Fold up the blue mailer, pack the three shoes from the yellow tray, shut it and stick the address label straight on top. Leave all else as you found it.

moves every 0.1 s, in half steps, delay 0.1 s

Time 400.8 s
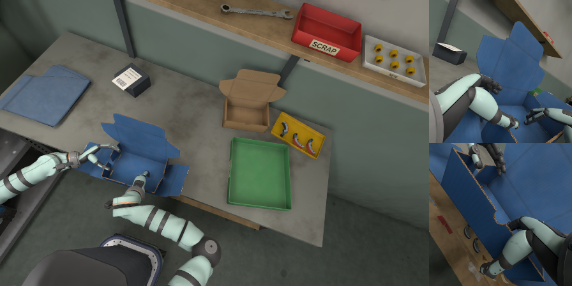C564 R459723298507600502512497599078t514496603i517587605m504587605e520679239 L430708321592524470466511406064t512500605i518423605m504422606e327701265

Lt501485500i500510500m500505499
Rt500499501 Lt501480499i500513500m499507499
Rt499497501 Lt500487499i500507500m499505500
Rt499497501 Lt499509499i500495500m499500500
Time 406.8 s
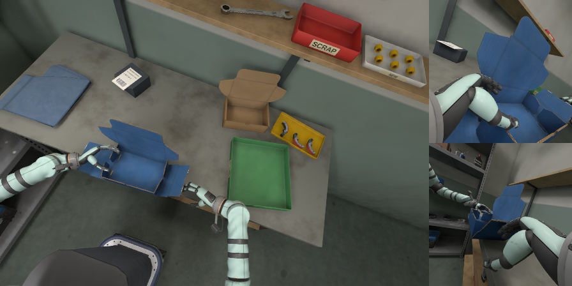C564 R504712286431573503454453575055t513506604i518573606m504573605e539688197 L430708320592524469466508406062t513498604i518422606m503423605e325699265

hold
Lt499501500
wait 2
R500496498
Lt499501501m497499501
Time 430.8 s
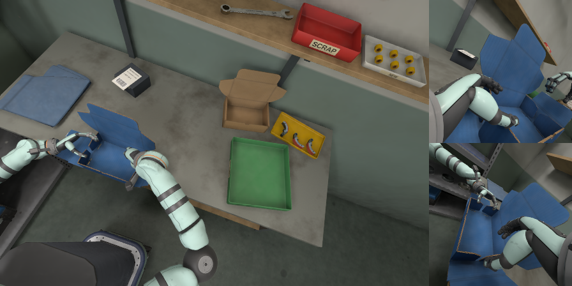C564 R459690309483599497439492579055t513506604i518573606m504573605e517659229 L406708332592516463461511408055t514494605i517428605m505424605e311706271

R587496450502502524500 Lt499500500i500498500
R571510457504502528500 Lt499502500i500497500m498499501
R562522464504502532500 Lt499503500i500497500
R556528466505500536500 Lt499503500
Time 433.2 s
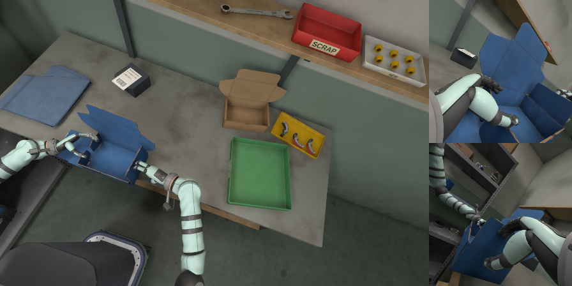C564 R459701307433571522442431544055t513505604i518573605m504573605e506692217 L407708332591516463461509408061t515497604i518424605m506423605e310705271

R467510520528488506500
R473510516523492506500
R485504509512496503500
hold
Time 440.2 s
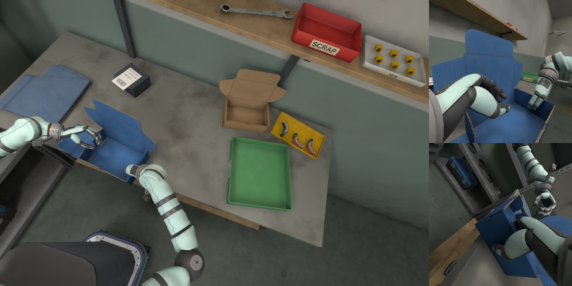C564 R453720312503597526406494533003t513534602i516550604m503549604e507680231 L415698331569555453432527432000t514465601i518454603m504450604e314689289

R500498498500500500500 Lt500495499i500502500m500501500
Lt501489496i499507498m500503499
Lt503480491i499514494m500507496
Lm500507497
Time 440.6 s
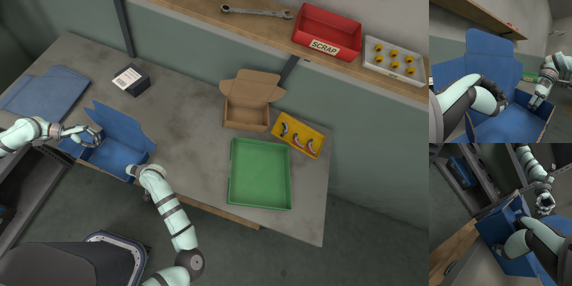C564 R453720312503597526406494533003t513534602i516550604m503549604e507679231 L415698331569555453432527432000t513460600i517455603m504454602e314689289

Lt502487493
L504496496504504504500t500514504i501493502m500494503
R502506496502500498500 L508494495511508507500
R502508494 L512494495515510509500t500513504
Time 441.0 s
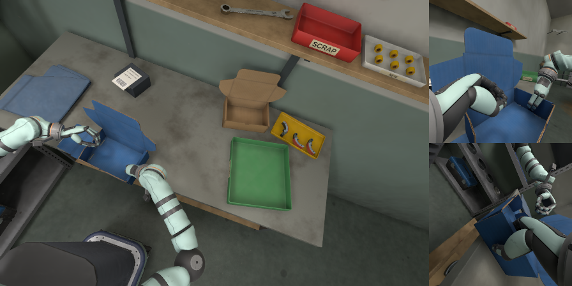C564 R453720312504596526406495533003t513534602i516550604m503549604e508680231 L416697331565560453428528436008t513470603i518449605m503450605e315688290

Ri501482492m501489494 L512494495517512511500
L516494495521514515500
L520492495525518516500
Rt501522489i503481491m500488493 L524492496525520518500t500500501i500501500
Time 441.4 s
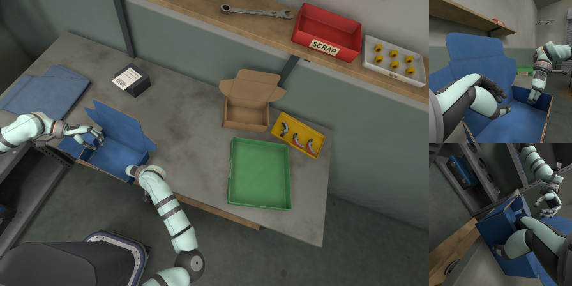C564 R452720312504596526406495533003t512534602i514549604m504549604e508680231 L419697330552574457418529450013t512474604i518448605m503448605e319684294

L524492496527520518500t500499500
L524492496527520518500
L524492494527520518500
L524492494527520520500
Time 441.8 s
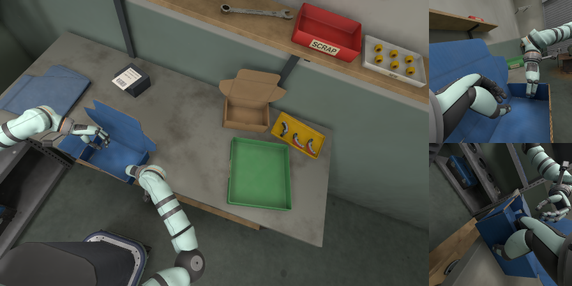C564 R453720312504596526406495533003t512534602i516550604m504549604e508680231 L424697330535588467408525469011t512473604i518449605m503448605e326677299

L524492494529520520500
L524492494527520518500
L524494494527520518500
Rt501521490i501482492 L533498492527520516500
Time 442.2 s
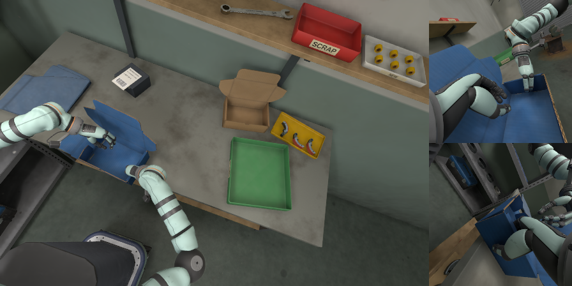C564 R453720312504596526406495533003t512534602i516550604m504549604e508680231 L429696329518597483402517489011t512473604i518449605m503448605e333671303

L549502487527522512500
L563508480527526510500
Ri503481491 L573514477527526508500
L577516477526526506500
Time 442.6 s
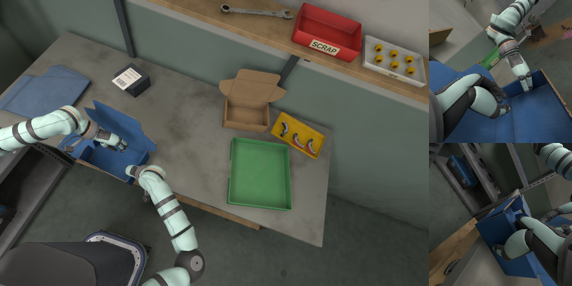C564 R452720312504596526406495533003t512534602i514549604m504549604e508680231 L441699327510599498401510508011t512473604i518449605m503448605e348668303

L575518477524526504500
L557518482518520503500
L527520490510510501500
L508516495
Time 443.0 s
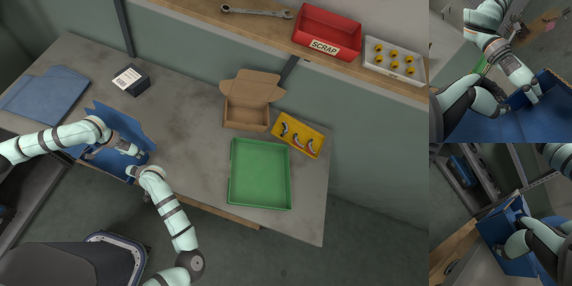C564 R453720312504596526406495533003t512534602i515549604m504549604e508680231 L453704323508599510403505524011t512473604i518449605m503448605e360668300

L498508498502500500500
hold
Rm500487492
hold
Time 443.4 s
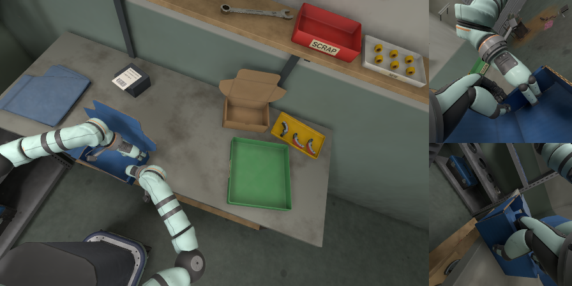C564 R453720312504596526406495533003t512534602i515549604m504549604e508680231 L453705323508599511403505524011t512473604i518449605m503448605e360669300

hold
Rm501489493
L498496500
L496496500
hold
L498496498
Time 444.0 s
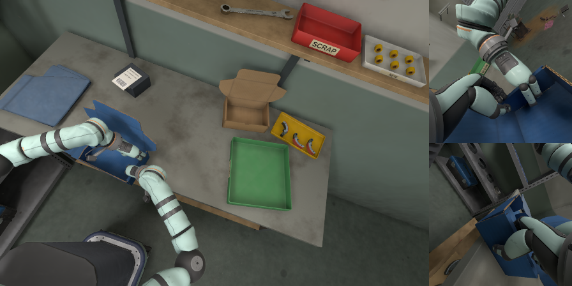C564 R453720312504596526406495533003t512534602i515549604m501549603e508680231 L452705323508599511403505524011t512473604i518449605m503448605e360669300

hold
L500498500
L502500502500506500500
L504502502500512500500
Rt501520490 L502508502500512500500
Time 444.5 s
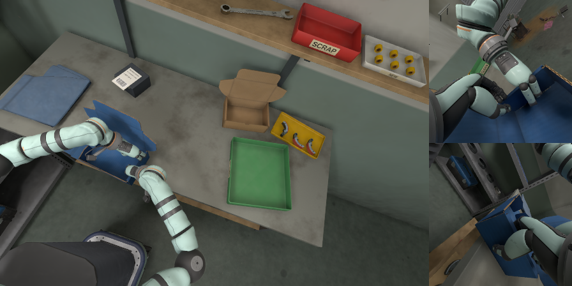C564 R453720312504596526406495533003t512534602i515549604m501549603e508680231 L453705324508599510404505528011t512473604i518449605m503448605e361669300

L500512502500508500500
L496516502500504500500i500499500
Rt500516493i502484493m502492495 L496524502
Rt500505498i501495498m501497498 L494526502
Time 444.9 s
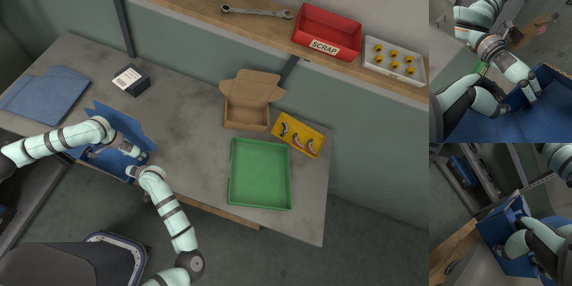C564 R453720312504596526406495533003t511534602i515550604m501549604e508680231 L454706324510599509405507532011t512473604i518450604m503448605e363669299

Rt500499500i499500500m500501500 Li500498502
Rt500498500i499501500 L494526504i500497502
Ri499501500m500501500
Rt501497500i500501499m500501499 L492526505i501496502
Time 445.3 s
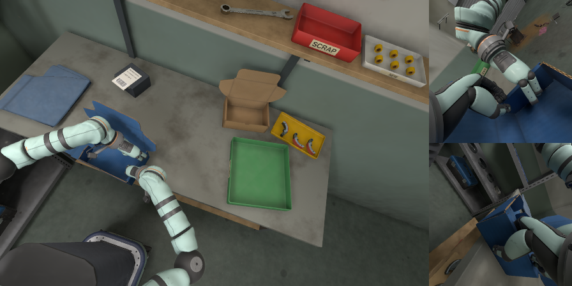C564 R453721311504596526406495533008t511532602i514553605m501552604e507680231 L454706324511599509405507532010t512473604i517451604m503448605e363670299

Rt501493501i500504500m500504500 Li501495503
Rt501492502i502506501m500506501 L494526504
Rt501493502i503507501m502505501 Li501495503
Rt501495501i503502501m502502501
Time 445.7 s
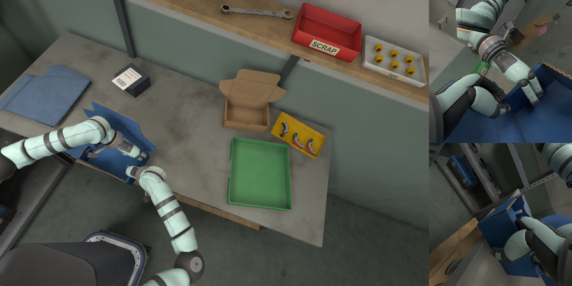C564 R453721311504596526406495533019t512525603i515557605m501557604e507680231 L453706324511599509405507532010t512473604i517451605m503448605e363670299

Ri502499500 Li501493502
hold
Rt500499500 Li501492502
R500498502
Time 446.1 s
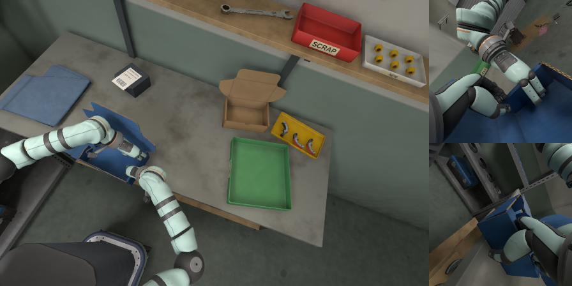C564 R453721311504596526406495533023t513522604i518558605m503558605e507680231 L453706324511599509405507532010t512472604i518450605m503448605e362670299

R502500504 Li501492502
hold
Li501492502
Li501491503
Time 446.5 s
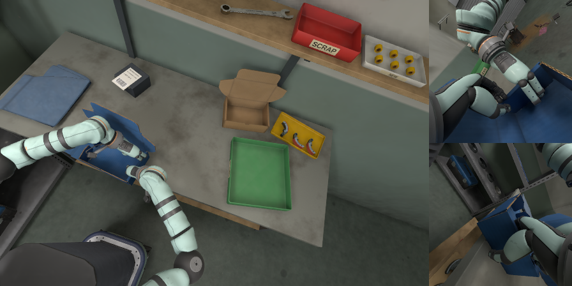C564 R453721312504596526406495533023t513522604i518558605m503557605e507680231 L453706324511599509405507532011t512472604i518450605m503448605e362670299

hold
Rt500493500i500506500m500506500 L492504505t500505500i501486502m500496500
Rt500488500i500512500m500512500 L486466507500496504500i501485502
Rt500483500i500516500m500516500 L471442512492490501500t500506500i501486501m500495500
Rt500486500i500514500m500514500 L443446516484482499500t500509500i500494499m500491500
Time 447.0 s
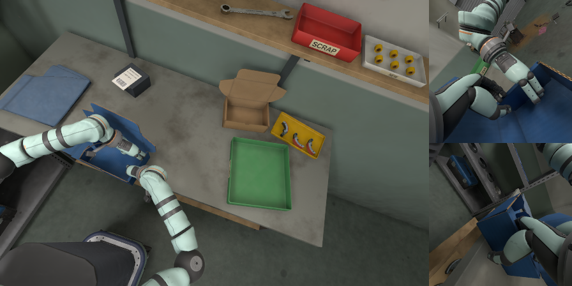C564 R454722313504596526406495533045t513511604i518568605m503568605e508680231 L450700326509599507404507528025t512477604i519435607m503444605e359667301

R493472490 L421462522478476498500t500513500i499495498m500487500
R489432485 L414468526474472496500t500515500i499493498m500485500
R489418487496504500500i500501500 L416476528472472496500
R492436497486508503500 L417484524472474496500i500496500
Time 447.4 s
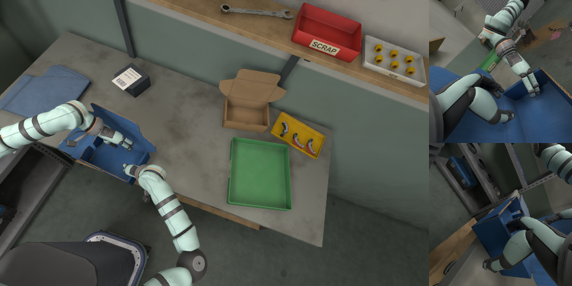C564 R452712310504596526406495534061t513503604i518577605m503577605e510674231 L435694331512599493401512510048t512490604i518429605m503430605e343667304

R492458505478514506500 L419492518472474494500
R491472509474518506500 L421498514472474494500
R485480513474520506500 L420502510472474494500
R479486520478524506500 L420504508472474494500
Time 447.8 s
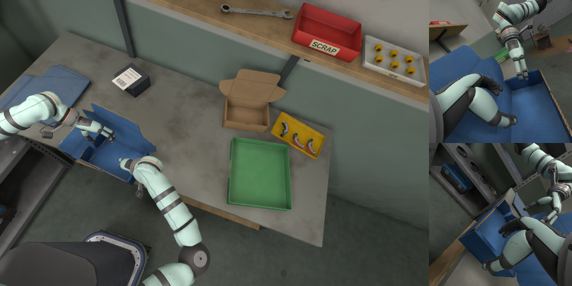C564 R450704312502600507411498546062t513502604i518577605m503577605e509667238 L416692334520594473403516484055t512494604i518426605m503427605e326669302

R468490534484528505500 L420504508472474494500
R455496549492532503500 L422504507472474494500e436502480
R452510554500534500500 L422504507472476494500
R457530547502534500500 L422504507472476494500
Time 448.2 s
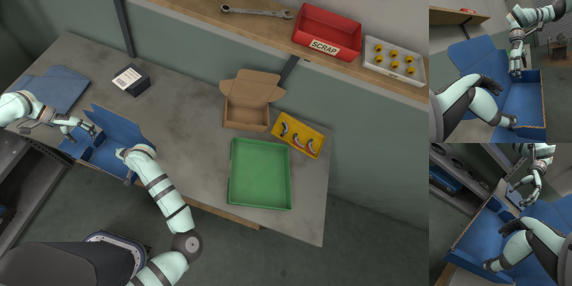C564 R441704322500600499425501566062t513502604i518577605m503577605e501665248 L399693336532585459409515461055t512494604i518426605m503427605e311670298

R468554534502532500500 L422504507472474494500
R480576523502530500500 L422502505474474494500
R491578513502522500500 L442502502480482495500
R496566504502512500500 L474500500490492499500
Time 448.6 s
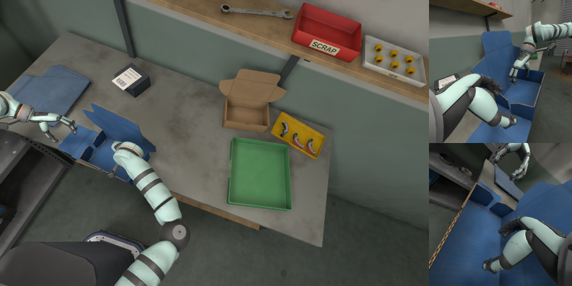C564 R436719328500600499440501580062t513502604i518577605m503577605e494673251 L383694338543575450418510443055t512494604i518426605m503427605e299671291

R500542496502500500500 L498498498496498500500
R497518486502490500500
R497510480500486500500m501500501
R495510480500486498500
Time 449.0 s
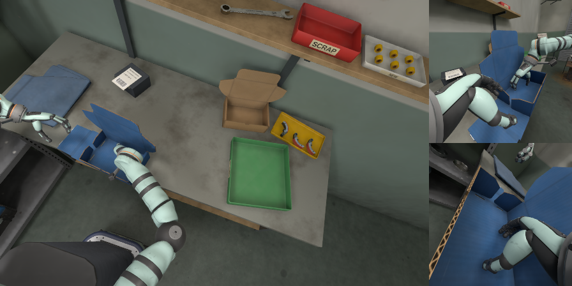C564 R435723327500600501437499578062t512503604i518577605m502577605e493675249 L383694338544574449419509442055t512494604i518426605m503427605e299671291

R495514484500488498500 L500498500
R497518488498492500500t500499501m502499501
R499520492t501499501
hold
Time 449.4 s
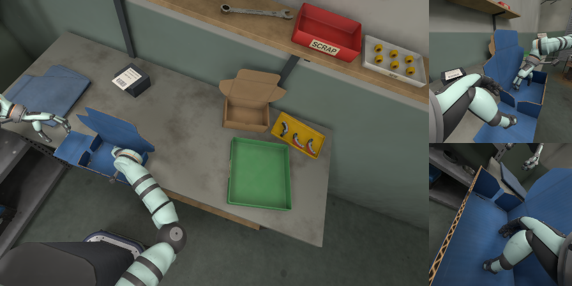C564 R434723325500600501433499574062t511502604i518577605m503577605e493676249 L383694338544574449419509442055t512494604i518426605m503427605e299671291

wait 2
Rt503500500
Rm501500502
L504498500
L506498500
Rt503501500 L504498500
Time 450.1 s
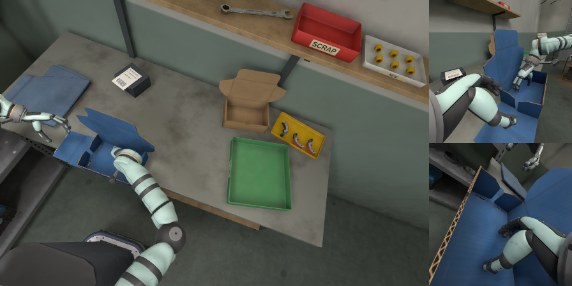C564 R434723325500600501433499574063t512501604i518577605m504576605e493676249 L383694338544574449419509443055t512494604i518426605m503427605e299671291

Rt504501500m501501502
hold
L496502498500498498500
L469520488493488492500
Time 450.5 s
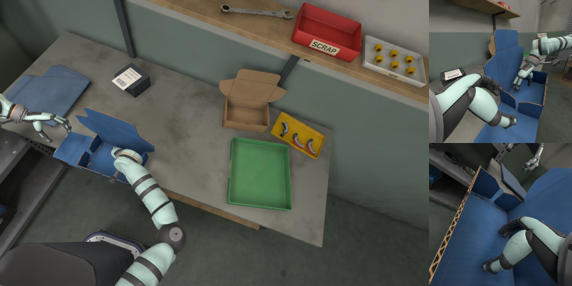C564 R434723325500600501433499574063t512501604i518577605m504576605e493676249 L383695338545574449419509442055t512494604i518426605m503427605e299671291

Rt504502501m500501502 L442538478489478487500
L428546471487474485500
L426548471485474483500
R504522494m499501501 L428550473483474483500
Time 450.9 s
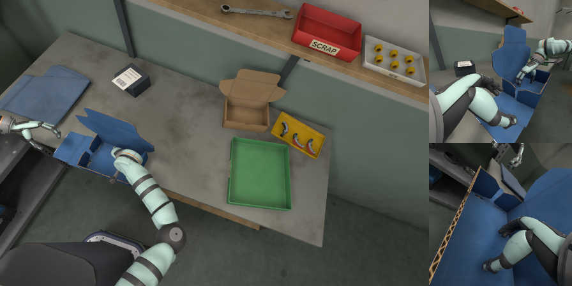C564 R434723325500600501433499574062t512501605i518577605m504576605e493676249 L367705332564561453434511426055t512494604i518426605m503427605e286677277

L430550473485474483500
Rt505502500 L434548473485474483500
Rm499501501 L438552474485474483500e485550423
L459564485487478483500e513572435
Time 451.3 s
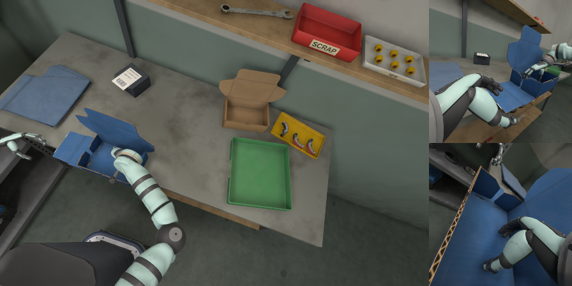C564 R434723325500600501433499574062t512502604i518577605m504577605e493676249 L354715327578549460450510414055t512494604i518426605m503427605e278685260

L482576495491482485500e535576455
Rm500501502 L498580502493486484500e548570473
Rt506502501 L506576502493488486500e557566478
L522552496495492490500
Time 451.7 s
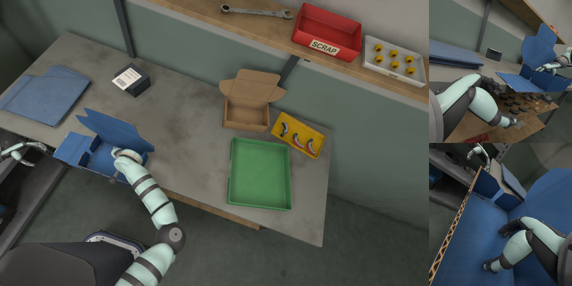C564 R434723325500600501433499574062t512502604i518577605m504577605e493676249 L352733327588535468462509408055t512494604i518426605m503427605e288701252

Rm499501502 L538524493498494496500
L549504489
Rt506502500 L555492486
L553480486m500499500
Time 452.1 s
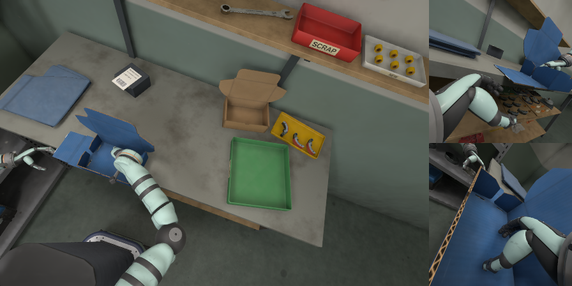C564 R434723325500600501433499574062t512502604i518577605m503577605e493676249 L363734324589534469464509407054t512494604i518426605m503429605e292706250

L545466487500502500500m500498500
L528448496504508504500m500497500
L512434503508516505500
L507434508515524507500
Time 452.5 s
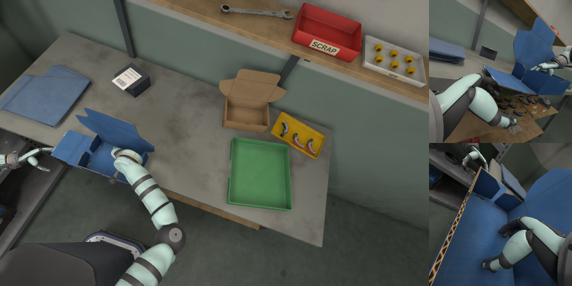C564 R434723325500600501433499574062t515502604i518577605m503577605e493676249 L367725323586537466459511409055t512494604i518427605m503427605e289702252

L507444510519528511500
Rt502501501 L507454510521528511500m500501500
Rt501501501 L511460507525526508500m500501500
Rt500501501m500502501 L514464505526524506500
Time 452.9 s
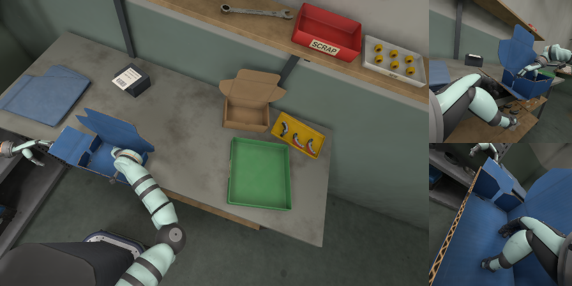C564 R434723325500600501433499574062t516502605i518577605m503576605e493676249 L369714324574551456439523424055t512494604i518427605m503427605e289697261

L516468505528522504500
Rt499501500 L518470505530522504500
L520472505530520504500
Rt498500500 L523476506530520502500
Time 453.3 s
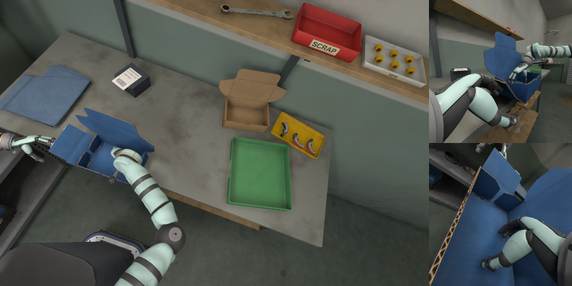C564 R434723325500600501433499574062t515502605i518577605m503576605e493676249 L372709325565563458427536442054t512494604i518427605m503427605e292695267

L526478506532520498500
Rt497500500 L528480506532518498500i500499500
L529480508532516498500
Rt496500499 L531480508532516496500
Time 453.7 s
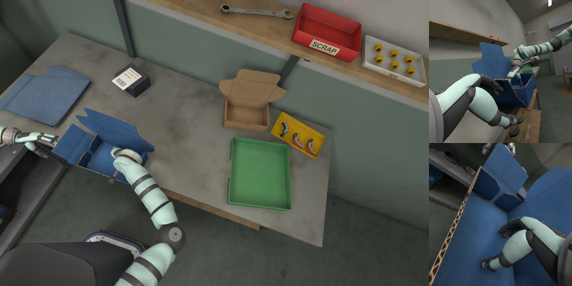C564 R434723325500600501433499574062t515502605i518577605m503576605e493676249 L377705327562570464422548460054t512494604i518428605m503427605e297695272

L534482506530518494500i500498500
L540486505530518492500
Rt495500500 L544490505529516488500
L548490503529516486500i500498500
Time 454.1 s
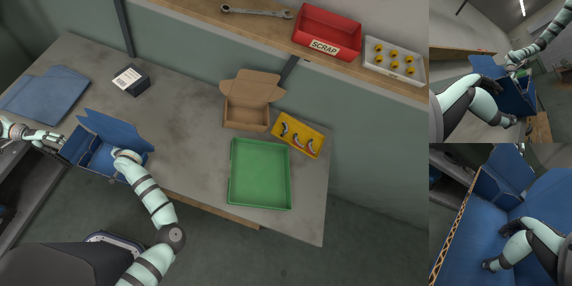C564 R434723325500600501433499575062t515502604i518577605m503577605e493676249 L386702328563573473423562486054t512494604i518428605m503427605e305697277

L548492503529516484500
Rt494500500m501503502 L548498501527514482500
L550504498523514478500i500498500
L550512496519514479500i500498500
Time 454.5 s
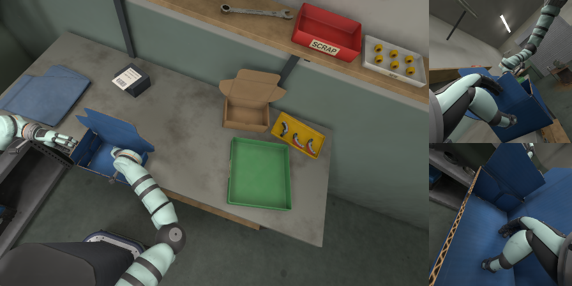C564 R434723325500600501434499575062t514502604i518577605m503577605e493676249 L397703328571567479433574507055t512494604i518427605m503427605e316701279

Rt493500500m502503502 L546520499517512485500
L540522499512508497500
L532524498509506509500
Rt494500500 L524518498510502523500
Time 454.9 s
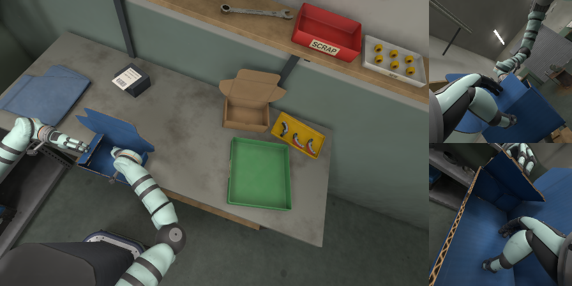C564 R434723325500600501434499575062t512502605i518577605m503577605e493676249 L404707328571567480435574518055t512494604i518425605m504427605e324702280

Rm501503501 L518512499510500531500i500501500
L514508497511500535500
L512506497509500537500
Rt498500500 L512506497509500537500i500501500
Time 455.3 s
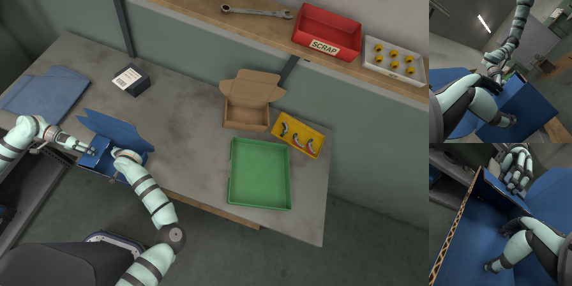C564 R434723325500600501433499575062t510502605i518577605m504577605e493676249 L406710327549586487417551523055t512494604i518426605m503427605e323698285

Rt499500500 L512508497509500535500
L510508497511500535500
Rt500500499 L510508499508500533500m500500501
Rt501500500 L506506500506500522500
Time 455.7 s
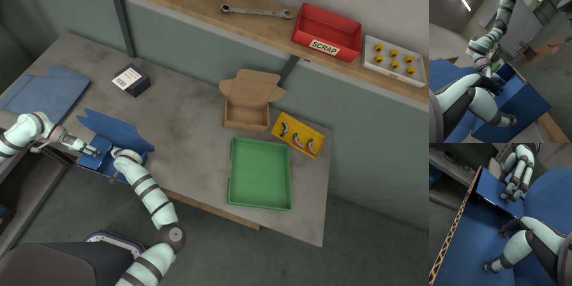C564 R434723325500600501433499575062t510502604i518577605m504577605e493676249 L407712327529596492408530526055t512494604i518427605m503427605e323691290

hold
Rt501500500
Rt502500500
Rm500502502
Rt503500501 L500502500500502504500t501494501i500505500
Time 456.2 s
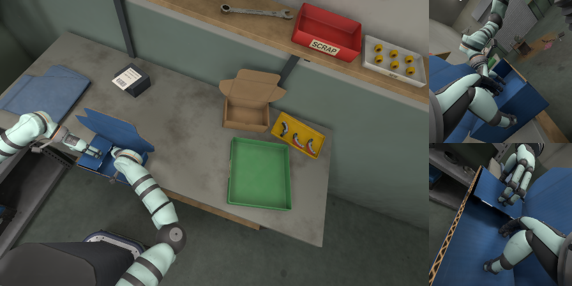C564 R434723325500600501433499574063t510502604i518577605m504577605e493676249 L407712327526596493407526526055t512494604i518427605m503426606e324691291

L500510502503504512500
L502516502505506518500t500495500i500501500m500500499
Rt504500500 L502520502505506520500i500502500m500502500
L500518502505504520500t500495499i500505500m500503499
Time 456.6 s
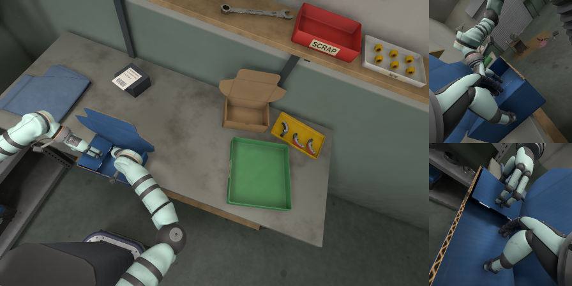C564 R434723325500600501433499574062t511502605i518577605m504577605e493676249 L407715327516599495406517530048t513489605i518429605m503427605e326688293

Rt505500500 L500514502505502516500t500494500i500505500m500504500
Rm499502501 L500512500505502514500t500494500i500505500m500504500
L498512500505502514500t500494500i500504500m500504500
Rt506501500 L498510500503500512500t500494499i500504500m500504500
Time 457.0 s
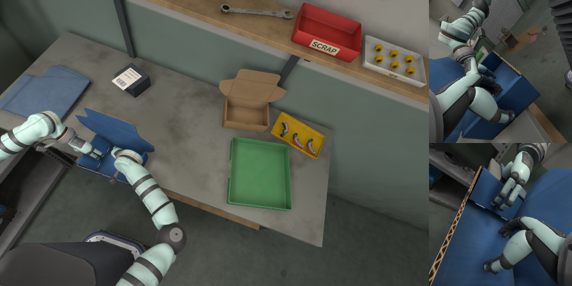C564 R434723325500600501433499574062t511502604i518577605m504577605e493676249 L406717327505600499405505532039t513485604i518435605m503431605e327686295

Rt506501501 L500510502503500512500t501493499i500504500m500504500
L498510502503500510500t501492499i500505500m500504500
Rt507501501m499501502 L498508500502500506500t501491498i500505499m500504499
L498506500t500490498i500506499m500504499
